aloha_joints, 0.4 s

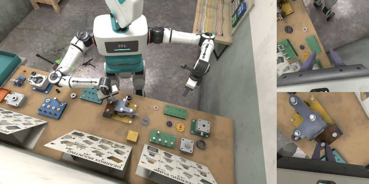R joints 73 34 -78 116 78 -98 58, 379 -111 71, -1 -1 -100, 36 -93 0, 16. L joints 103 75 -87 106 98 -105 -93, 401 401 213, 0 0 -100, -82 58 0, 60. Torso joints 395. Base. Camera 853 30 1090, -47 6 -88, 8 100 2
[1.803, 1.318, -1.512, 1.851, 1.709, -1.826, -1.631, 0.47, 1.266, 0.594, -1.364, 2.019, 1.365, -1.715, 1.019, 0.13, 0.395, 0.000, 0.000, 0.000]

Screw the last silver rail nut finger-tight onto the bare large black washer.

[1.802, 1.318, -1.512, 1.850, 1.708, -1.825, -1.632, 0.47, 1.210, 0.581, -1.302, 2.018, 1.328, -1.759, 1.949, 0.00, 0.395, 0.000, 0.000, 0.000]
